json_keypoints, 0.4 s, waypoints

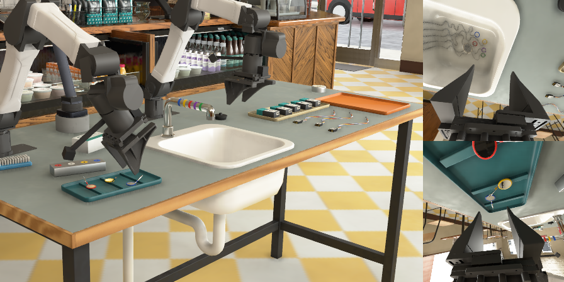R 489 -254 877, 15 54 -83, -96 29 1, 53. L 398 296 938, -3 -4 -100, 1 100 -4, 75. Camera 1452 -1220 1316, -58 77 -27, 79 61 3
{"right": {"points": [470.7, -318.7, 976.6, 524.4, -265.0, 876.8, 454.2, -243.9, 877.3]}, "left": {"points": [401.7, 300.0, 1058.1, 398.2, 343.1, 936.4, 397.6, 248.1, 940.0]}}

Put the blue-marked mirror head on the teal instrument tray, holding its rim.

{"right": {"points": [466.6, -330.1, 1023.5, 531.9, -279.9, 924.3, 441.5, -252.6, 923.5]}}
